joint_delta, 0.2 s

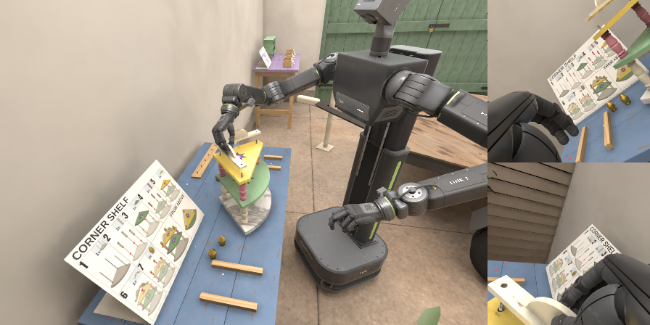R joints 68 9 -49 65 60 -62 22, 657 59 321, -7 41 -91, 89 43 13, 2, tips 14 31 104, 17 47 106, 3 44 105, -10 40 102, -23 41 92. L joints -60 69 29 120 -19 -5 83, 422 381 175, 48 -13 -87, -84 23 -50, 36, tips 13 -15 104, 20 -63 106, 5 -63 105, -8 -34 56, -18 -33 50. Torso joints 735. Base. Camera 814 753 729, -24 -80 -55, -95 31 -4

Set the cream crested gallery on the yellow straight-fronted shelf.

R492497498495493512498498t500530484i499479490m501493496r500496497l500500500 L500500500500500501500500t500500500m500500500r500500500l500500500 B500500500
